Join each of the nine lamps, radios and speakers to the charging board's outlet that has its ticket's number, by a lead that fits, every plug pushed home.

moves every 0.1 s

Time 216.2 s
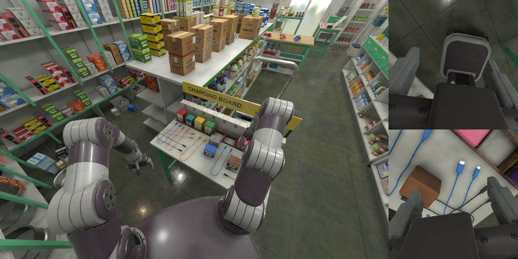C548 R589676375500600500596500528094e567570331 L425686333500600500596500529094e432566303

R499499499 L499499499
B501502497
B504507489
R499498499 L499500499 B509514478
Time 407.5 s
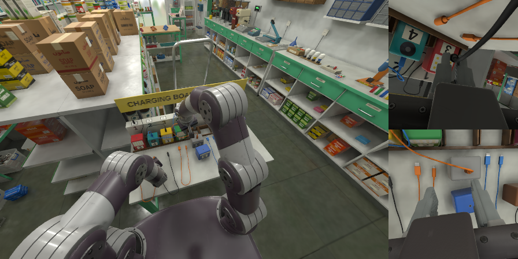C548 R494643378509593536584474547051e517545309 L428677344446556563435520426010e456580286

R505522500501459468500 L454488477506449478500
R504523499501456467500 L461488478508448477500
R501523498501455467500 L472488481510449477500
R498523497501455467500 L481488484512450476500
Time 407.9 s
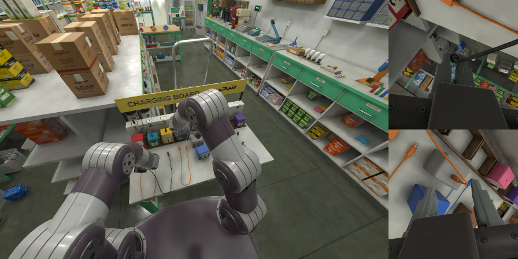C548 R496652378524585547529448580051e508552312 L415673336435570529501540408010e451571287

R494523495502455467500 L490488487514451476500
R490524493503455468500 L498488490516451476500
R484524491504454469500 L506488492517451477500
R478524490506453469500 L511488493518451477500
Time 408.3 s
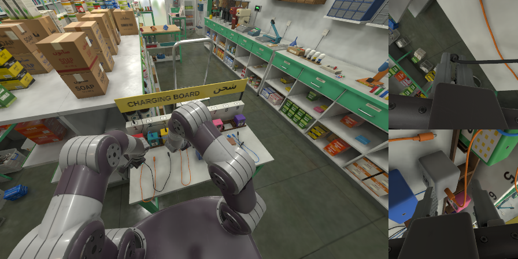C548 R490664375522569569440454565051e499560312 L414667331454588503578543455010e445563286

R471524488507453471500 L514488493519452477500
R464524485508453473500 L516489494520453478500
R461522484509456477500 L515490494519458480500
R462519485509461482500 L513491495516464483500
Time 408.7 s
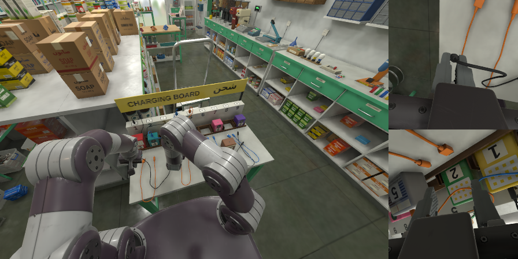C548 R475674370495555583402481507051e490573311 L420663329479597508595519524010e442556279

R462518486508464486500e492515500 L511493495514469486500e496487487
R463517487507466488500e498512500 L508495496511475489500e497487492
R470513489506472492500 L505496497507484493500
R481508492505481496500 L503497498503493497500
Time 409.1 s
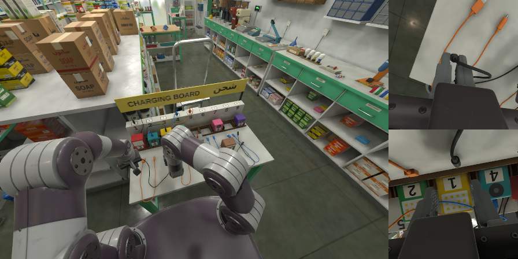C548 R460680365468551580407499463051e489582310 L423661328488598516584501554010e441552275

R491503495502490499500 L502498499502498499500
R497500498
R500499500500499500500 L501500499500500500500
hold
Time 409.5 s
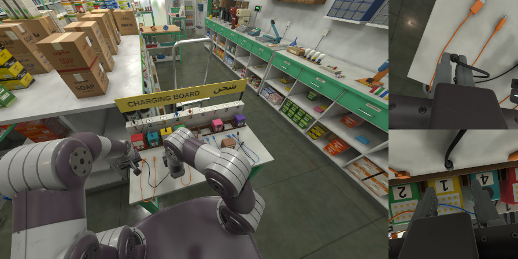C548 R459681365464550578409500458051e491584309 L423661328488598517584500555010e440552274

R501499499 L501499499
hold
hold
Re506500497 L502499500
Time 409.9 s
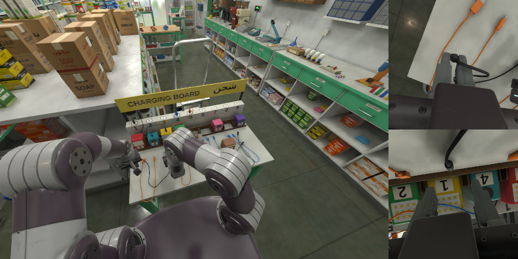C548 R459681365464550578409500458051e491584309 L423661328488598517584500555010e440552274

R501499500
hold
hold
hold
R500501501500501500474
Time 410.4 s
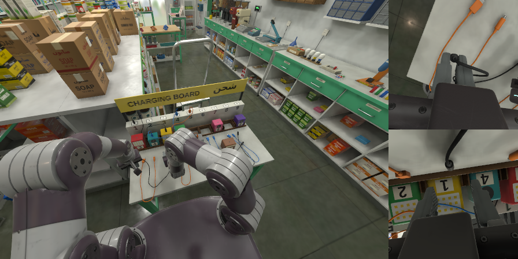C548 R459680365464550578409500458051e491584309 L423661328488598517584501554010e441552274

R499505502
R499509503500502500500
R499511504500502501500
R500511503500502501500
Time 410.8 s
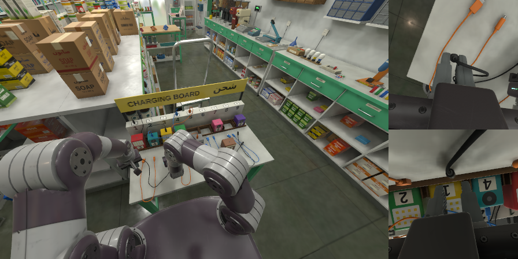C548 R458684366465550579408500460025e490588310 L423661328488598517584501554010e441552274

R501510501
R500507499
R500505499
R501503499
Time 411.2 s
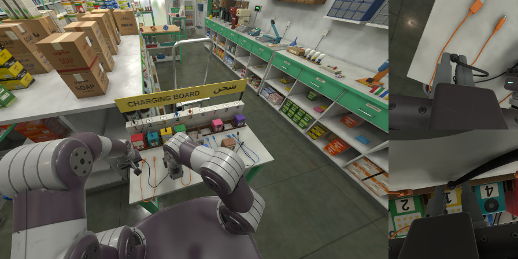C548 R458688367466550580408500461025e489592311 L423661328488598517584501554010e441552274

R501502499
hold
hold
R501500499500500500475
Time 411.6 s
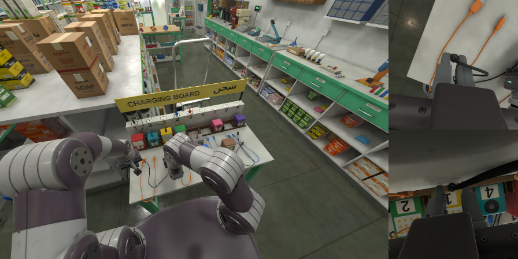C548 R458688367466550580408500461023e488592311 L423661328488598517584501554010e440552274

hold
R500501500
hold
hold
hold
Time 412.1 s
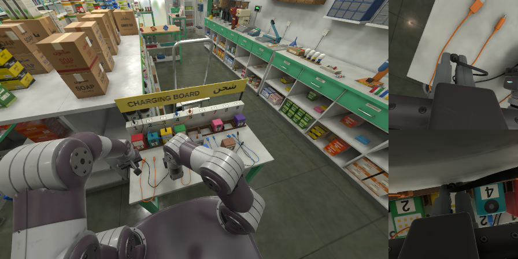C548 R458688367466550580408500461011e489593311 L423661328488598517584501554010e440552275

R502496496e506496494 Le500499500
R504489493e509490489
R509481490500503501500e511482485 L501498499
R515476489499508502500e514479482 L502496501
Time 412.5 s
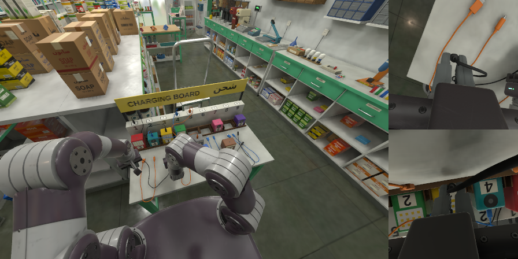C548 R460684364467550580407499462011e492589306 L423661328489598517584500554010e441551274

R525474494496518506500e517477481 L504493505501501501500
R535473502494529511500e517475484 L506490510502502501500
R542474511492539517500e512474494 L508486517503503501500e502499500
R544476516490546522500 L510483523503504501500e505499501
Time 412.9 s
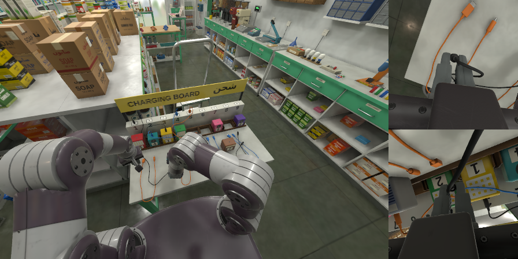C548 R473673365490554584402481500011e499578301 L425657333488597519585500552010e442551275

R540477517490549526500e505484504 L512480525503505502500e505497503
R533476515491549528500e511475507 L512479527504505502500e503498502
R526476512492547531500 L513478528505505502500
R520476510494546532500 L513478527505505501500
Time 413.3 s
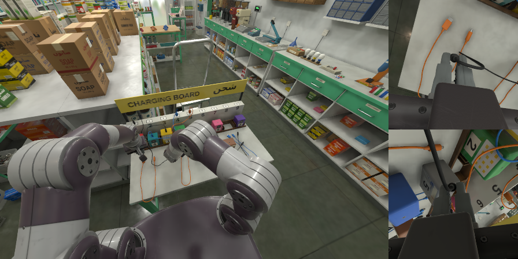C548 R488665371520568571441451564011e504568303 L430650344486596525589501546010e444551276

R513476508495546533500 L513478526504505501500
R507476506496546533500 L512478526504505502500
R501476505497546534500 L511480523504505502500
R498476504497546535500 L509484519503504501500
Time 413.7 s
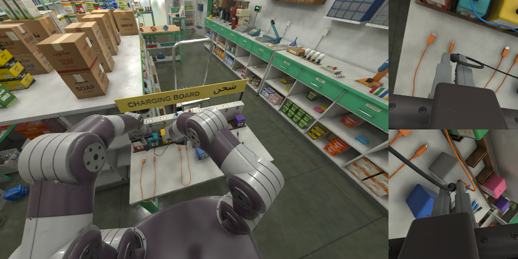C548 R491656374524581553510444582011e509560305 L434642355486594531592500540010e446551278

R495477502497545535500 L506489512502503501500
R491477502498543535500 L504493507
R488478505498539533500 L502496503501501500500
R486480511499534531500
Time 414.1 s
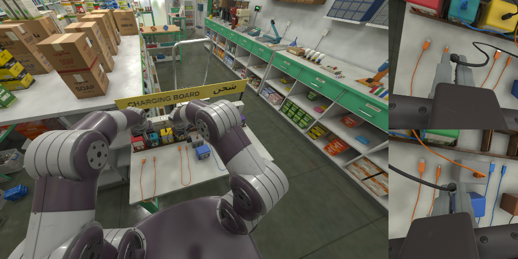C548 R487646376505592538584475548011e515554305 L437638360486593533593501536010e446551279

R482486527502523525500
R480494543506512519500
R481510549509504512500
R484523546510499506500
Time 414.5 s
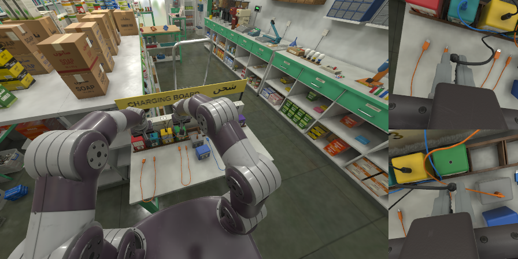C548 R480644391488589544596500527011e515558313 L437638360487593534593500536010e446551280

R490531529507497502500
R497530512504498501500
R500519502
R500507499
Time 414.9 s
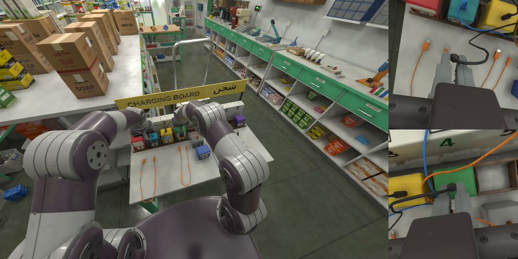C548 R477656399485586549596500529011e512567320 L437638360487593533593500536010e447551279

hold
R501501499
hold
hold
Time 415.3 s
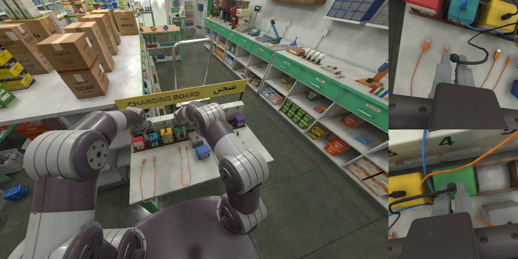C548 R477657399485586549596500529011e512568320 L437638360487593533593500536010e446551279

R500499499
hold
R500501499
R500503499
R500504500
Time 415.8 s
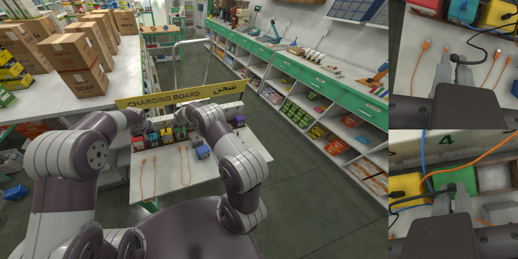C548 R477658399485586549596500529011e512568320 L437638360487593533593500536010e446551279

R500503500
R500503499
R500503499
R500504499
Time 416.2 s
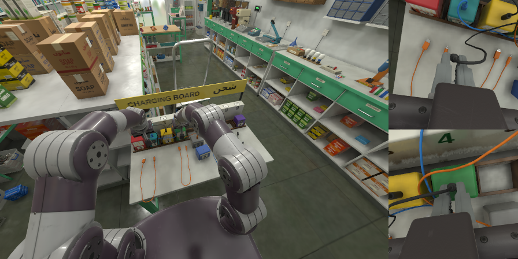C548 R477660400485586549596500529011e511569321 L437638360487593533593500536010e446551279

R501504499
R501504499
R500504499
R500505499
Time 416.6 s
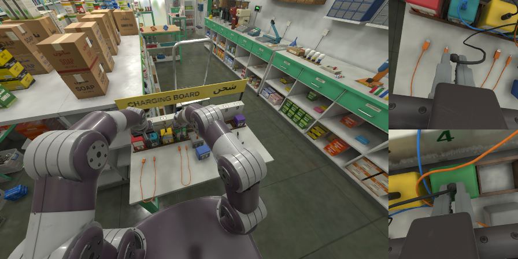C548 R477662400485586550596500529011e511571322 L437638360487593534593500536010e446551279

R500506499
R500507499
R500508499
R500509499
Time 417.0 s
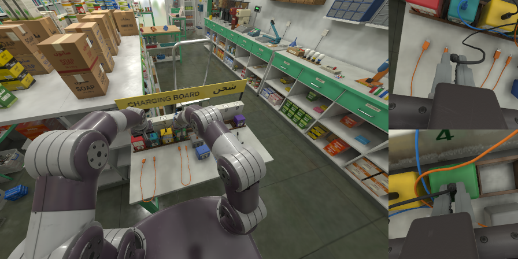C548 R477663400485585550596500529011e510572323 L437638360487593534593500536010e446551280

R500509499
hold
hold
R501505498
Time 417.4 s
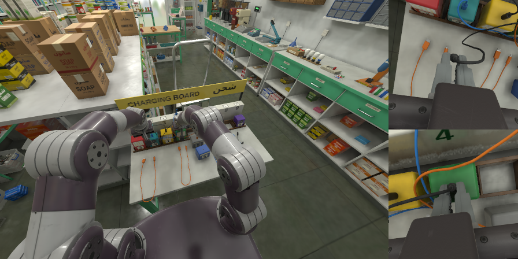C548 R476663401485585550596500529011e510572323 L437638360487593534593500536010e446551280

R501504498
R501503498
hold
hold
R500501498499500500515
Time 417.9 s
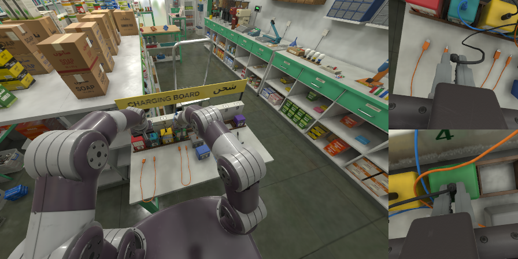C548 R477663400485585550596500529011e511572322 L437638360487593534593500536010e446551280

R500499498
L501499502501500500500
R501495497 L502499508502500500500
R503487491 L505498528505502502500
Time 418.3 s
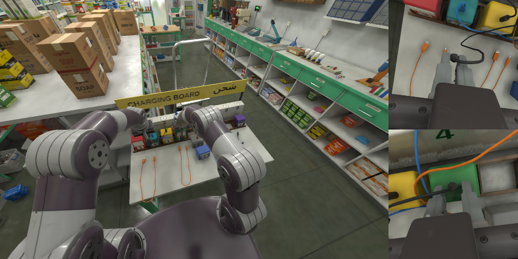C548 R477663399485586549596500529026e511571322 L437638362487593534593500536010e447551280

R506476482499500500500 L507498549508504503500
R514461466495503499500 L506498564510505503500
R520451452490506497500 L503498570510504503500
R521452450488507497500 L496502569508503502500
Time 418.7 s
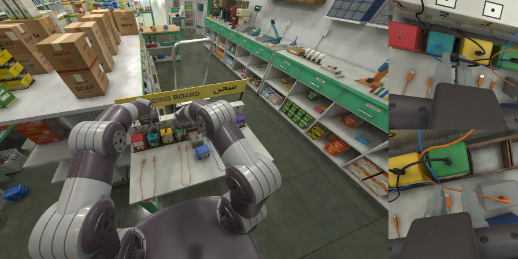C548 R481651389487588546596500526026e516557310 L439638383486589543595500531010e447561296

R518461457488506497500 L489508563
R510479475491504497500 L488517546504501501500
R503493490 L491523529
L494520513502500500500
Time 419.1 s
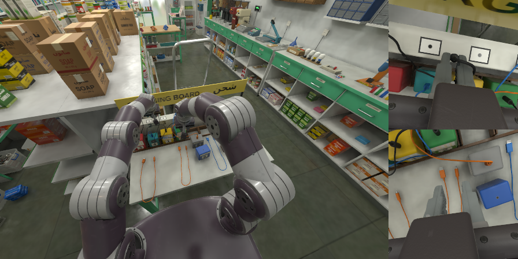C548 R487638375493594535598500519026e520550301 L435645407485586548596500529010e446578312

L496513502
L493506496
L488501494
L485500494
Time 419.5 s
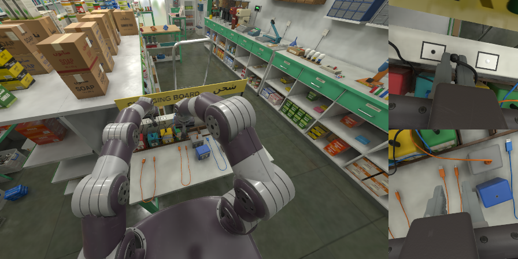C548 R487638374494594534598500519026e520550302 L431648408485586549596500529010e443579312

L484500495
L485499495
L488499495
L493499496
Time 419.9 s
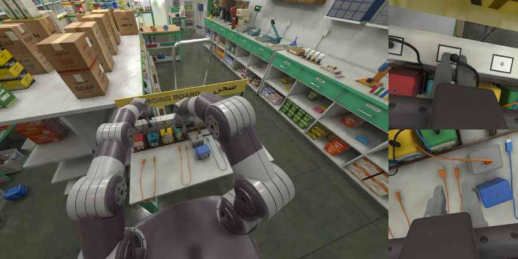C548 R487638374494594534598500519026e520550302 L425649406485586549596499529010e441578311

L497498498
hold
L500499499
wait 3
L500500499
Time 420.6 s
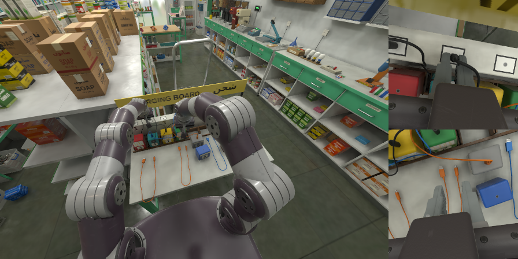C548 R487638374494594534598500519026e520550302 L424649405485586549596500530010e440578311

L500501500
L500502500
L501502500
L501503499
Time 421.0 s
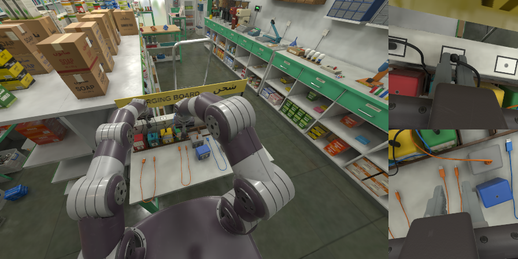C548 R487638374494594534598500519026e520550302 L424649406485586549596500530010e440579311

L500504499
L500504499
L500504499
L501505499
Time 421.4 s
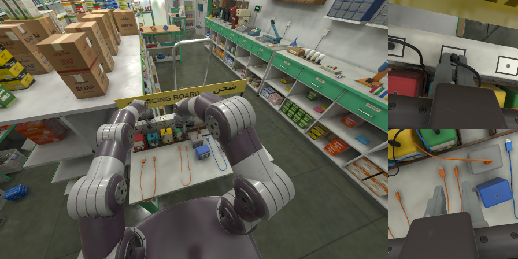C548 R487638375494594534598500519026e520550302 L424651406485586549596500530010e440580312

L500506499
L500507499
L500508499
L501510499
